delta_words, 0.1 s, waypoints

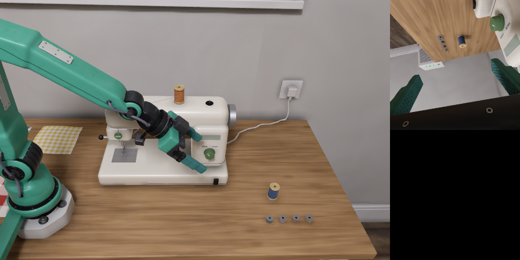R 27 544 594, 73 68 6, -8 0 100, 110. Camera 775, 2 62 78, 100 -3 0

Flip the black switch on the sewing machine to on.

R right 46 down 87 near 19 cw 1
